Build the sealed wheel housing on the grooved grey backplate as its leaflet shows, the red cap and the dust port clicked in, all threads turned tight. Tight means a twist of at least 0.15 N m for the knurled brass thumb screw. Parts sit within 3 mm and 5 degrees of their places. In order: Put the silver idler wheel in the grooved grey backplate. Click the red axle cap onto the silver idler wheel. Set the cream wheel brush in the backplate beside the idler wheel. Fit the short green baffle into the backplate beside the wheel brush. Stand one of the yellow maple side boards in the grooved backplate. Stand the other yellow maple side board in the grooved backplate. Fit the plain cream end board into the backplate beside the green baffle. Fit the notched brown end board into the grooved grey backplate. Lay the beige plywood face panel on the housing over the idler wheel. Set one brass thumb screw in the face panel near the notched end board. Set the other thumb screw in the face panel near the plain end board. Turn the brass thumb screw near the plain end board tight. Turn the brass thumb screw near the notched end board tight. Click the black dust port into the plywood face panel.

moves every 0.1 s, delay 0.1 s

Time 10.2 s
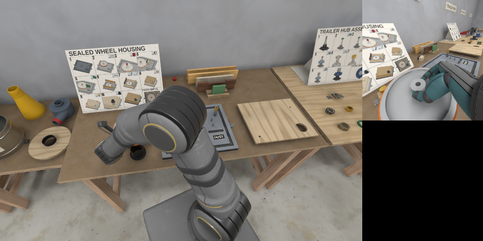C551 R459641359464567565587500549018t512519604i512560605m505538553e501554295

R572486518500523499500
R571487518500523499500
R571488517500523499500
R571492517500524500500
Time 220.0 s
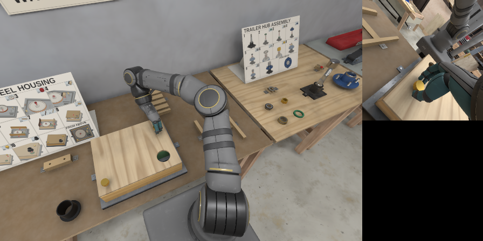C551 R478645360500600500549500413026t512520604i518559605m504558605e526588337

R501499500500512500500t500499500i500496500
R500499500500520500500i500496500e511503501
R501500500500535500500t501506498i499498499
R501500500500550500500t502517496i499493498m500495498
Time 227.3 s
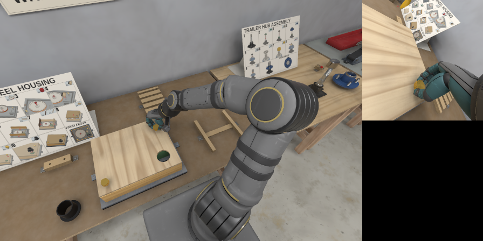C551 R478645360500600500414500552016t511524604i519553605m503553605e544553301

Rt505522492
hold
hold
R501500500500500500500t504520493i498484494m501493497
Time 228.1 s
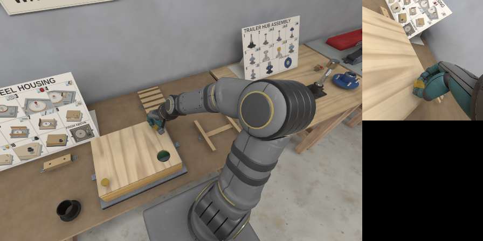C551 R478645360499600500422499562017t514524604i518554605m503553605e541551298

R500499499500495499500t501507498i500494498m500498499
R500499499500490499500t500499500i500501500m500501500
R500499499500483499500t500499500
R500500499500467500500t500498500i500501500m500502500
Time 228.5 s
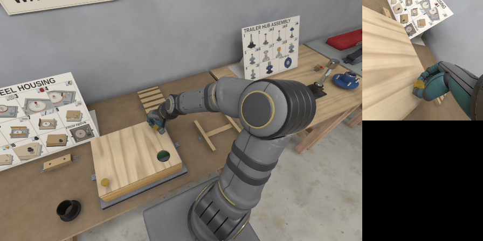C551 R478645360500600500419500559019t514523604i518556605m503554605e541551299

R500500500500449500500t500498500i500501500m500502500
R501500500500436500500t500496500i500504500m500504500
R501500502500429500500t499496500m501505500
R501500502500428500500
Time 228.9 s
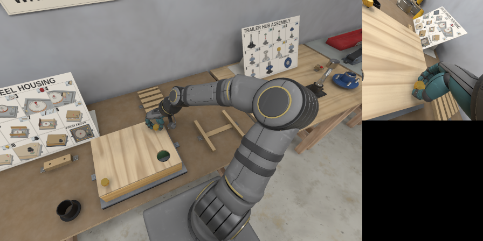C551 R478645359500600500402500519024t514521604i518558606m503557605e553561309

R501501501500427500500m500502500
R502501500500427500500
R502501500499427500500
R501500500499427499500
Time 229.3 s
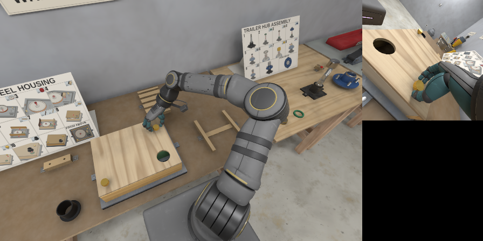C551 R478645360499600501417500445030t513518604i518561606m503561605e554577325

R500500500500426499500
R500499499500426499500
R500499499500426499500
R500499499500427499500
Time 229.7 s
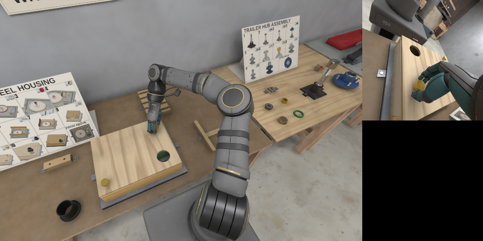C551 R478645360499600500480500402030t513518604i518561606m503561605e539586335

R499498500500430499500
R499498500500448499500
hold
hold
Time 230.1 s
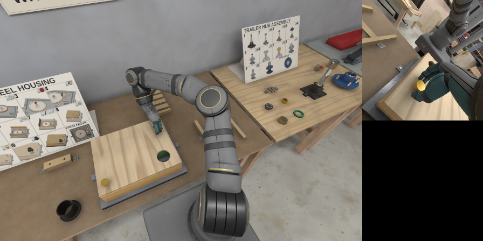C551 R478645360499600500551500414030t513518604i518561606m503561605e526588337

R501499500
R501499500500499500500
hold
hold
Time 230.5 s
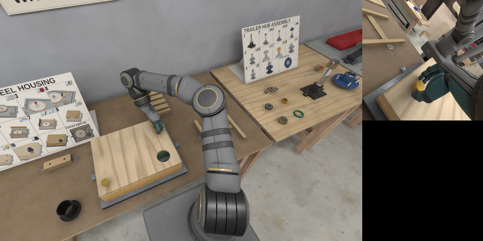C551 R478645360500600500561500420030t513518604i518561606m503561605e524588337

R500500500500501500500t499502500i500496500m500497500
R500500500500502500500t499504500i500494500m500495500
R500500500500504500500i500494500m500495500e503503501
R500499500500506500500t500504501i500495500m500495500e504503501
R500499500500512500500t500501500i499498499m500499500
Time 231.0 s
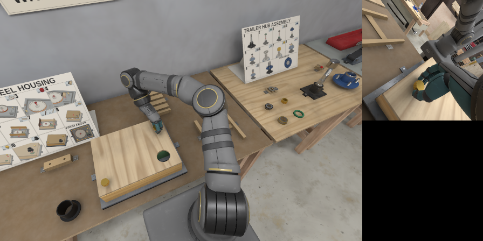C551 R478645360500600500559500420023t512521604i518556606m503557605e525588337

R500499500500520500500t501511497i499492497m500498498
R501500500500537500500t502521493i499486495m500495497
R501500500500553500500t503525490i499483493m500493497
R501500500500566500500
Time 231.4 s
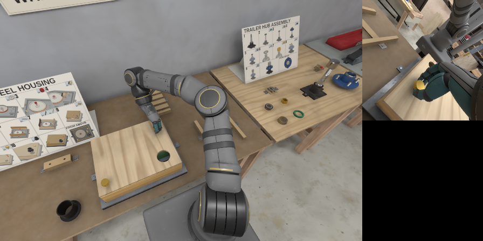C551 R478645360500600500544500410018t512523604i518554605m503554604e527589337

R500499499500572500500t504525491i499482494m501493498e549489489
R500499499500574501500t504522493i499484495m501494499
R500499500500574501500t505525491i499483494m501493498
R500499500500574501500
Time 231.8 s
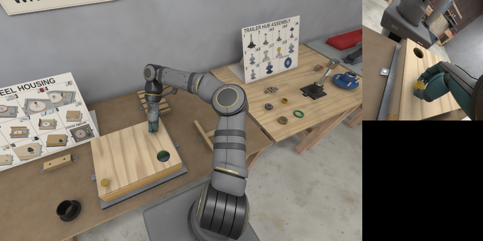C551 R478645359500600501473501404017t511523604i518553605m504553604e540586335

R500500500499574501500
R501500500499575501500t505524491
R501500500499575501500
R501500500500574500500
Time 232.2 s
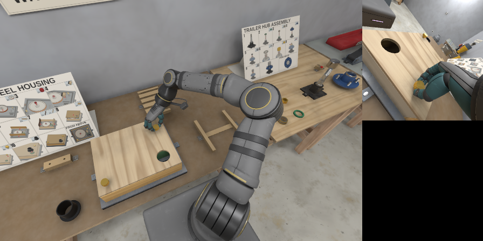C551 R478645359500600500413500451017t511523604i517553605m504553604e554575324

R501500500500574500500
R501500500500574500500
R501501500500571500500t504523492i500484494m500494498
R502500500500552500500
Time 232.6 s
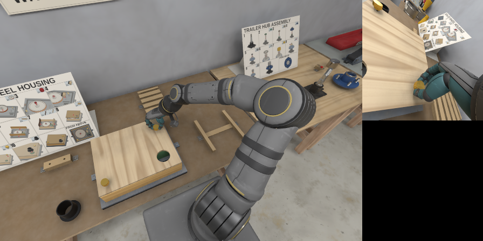C551 R478645359500600500404500528017t511523604i517553605m504553605e551558307

R502500500501531500500
Rt506521492i499485494
Rt506520493
hold
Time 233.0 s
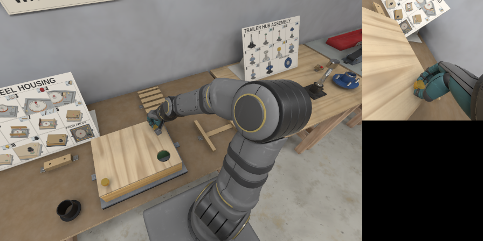C551 R478645360499600500427499568017t511524604i519553605m503553605e537549296

hold
R501500500500498499500t503516495i498488496m500495498
R501500500500496499500t501505499i499496499m500498500
R501500500500491499500t500499500i500501500m500501500
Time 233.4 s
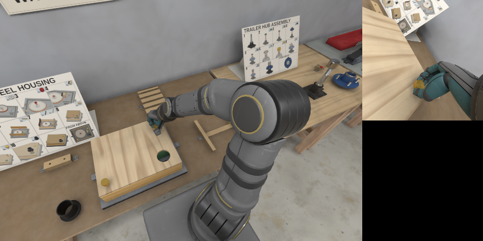C551 R478645360499600501428499569017t512524604i519554605m503553605e537549296

R500500500500483499500t500499500m500501500
R500500499499466499500t500498500i500501500m500502500
R500500500499450500500t500498500i500501500m500502500
R500499500500437500500t500495500i500505500m500505500
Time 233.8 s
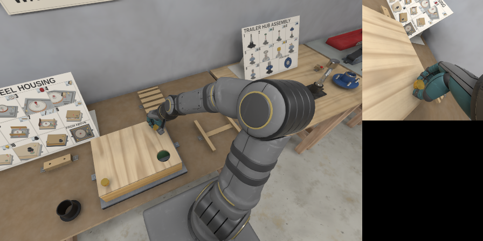C551 R478645360500600501418500558021t512522604i520557606m503555605e542551299

R501499501500431501500t500496500i499504499m500505499
R501500501500428501500m500504500
R501501501500428500500i499501500m500501500
R501501501500428500500
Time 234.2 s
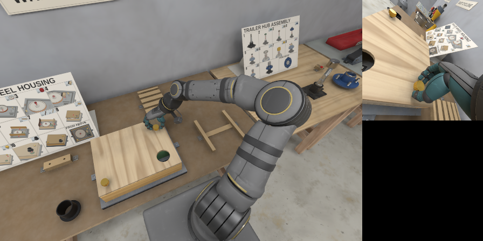C551 R478645359500600500400500492030t512518604i519560605m503561605e556568316

R501501500500428500500i499500500
R501501500500428500500
R501500499500428499500
R500500499500428499500
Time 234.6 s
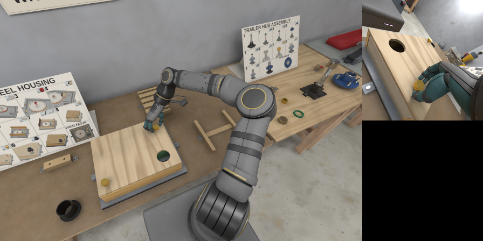C551 R478645360499600501434500425030t512518604i518561605m503560605e550582330

R500499499500428499500
R500499500500428499500
R500499500500431499500
R500498500500449499500
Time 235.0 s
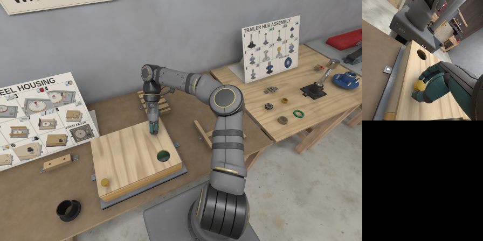C551 R478646360499600500505500400030t512518604i518561605m503560605e534588336

R500498499500470499500
R500498500
Re498502501
hold
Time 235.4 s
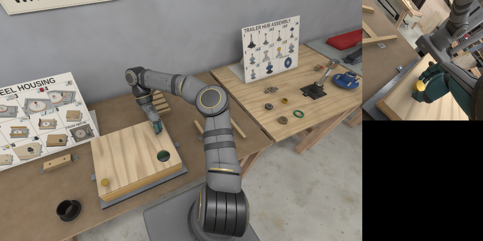C551 R478645360500600500547500412030t512518604i518561605m503560605e527588337

hold
hold
R500500500500501500500t500502500i500498500m500498500
R500500500500502500500t500504500i500496500m500496500
R500500500500504500500i500496500m500496500
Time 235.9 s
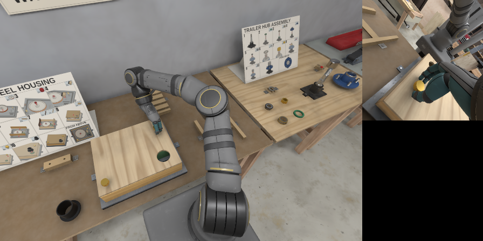C551 R478645360500600500548500412030t512518604i518560605m503560605e527589337

R501499500500506500500t500504500i500496500m500496500
R501499500500512500500t500503500i500496500m500496500
R501499500500520500500t500499500i500498500m500499500
R501500500500535500500t501509498i500495498m500498499
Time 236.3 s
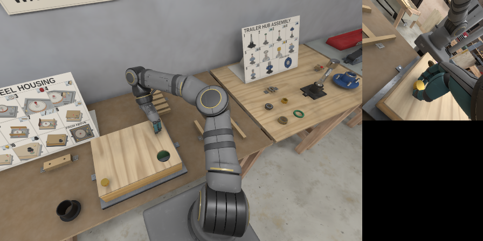C551 R478645360500600500543500410021t512521604i518556605m503555605e527589337

R501500500500550500500t503519494i500490496m501496498
R501500500500562500500t503523493i499488496m501494498e542493493
R500499500500567500500t503518494i499490497m500496498
R500499499499569501500t504519493i499489496m500495498
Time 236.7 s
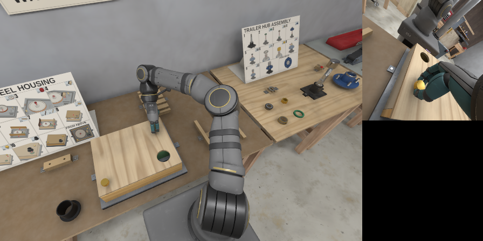C551 R478645360500600501500501400018t511524604i518554604m504554604e535587336

R500499500499570501500t504522492i499487495m500494497
R500499500499570501500t504523492i499485495
R500499500500570501500
R500499500500570500500t504520493i500487496m501494498
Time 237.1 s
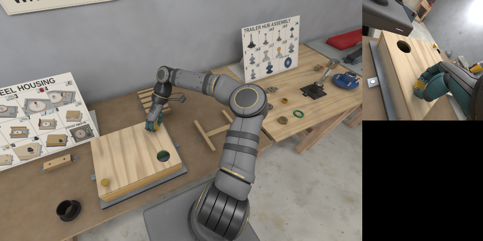C551 R478646360500600500432500426017t511524604i517554604m503554604e550581330

R500499500500570501500t504517494i500488496m501495498
R500499500500570501500t504520493i499487495m500494498
R500500500500570501500t504522491i499485494m500493497
R500500500500569500500
